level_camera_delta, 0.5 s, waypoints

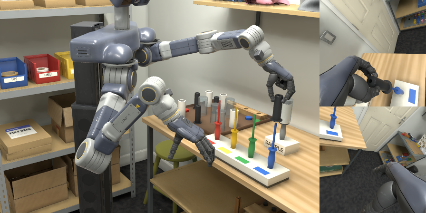R 95 515 977, 0 100 0, 98 0 -19, 96, tips 15 -12 123, 21 106 124, 4 106 125, -13 107 122, -28 104 102. L 424 412 1230, 0 100 0, -97 0 23, 20, tips 15 -29 124, 24 -62 125, 5 -65 125, -10 -42 56, -22 -42 51. Base. Camera 731, 0 34 94, 100 -1 0

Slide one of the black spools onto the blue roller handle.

R500500500 L501532499500500501485t501481494i498510497m501509497r500499500l501500500 B500500500
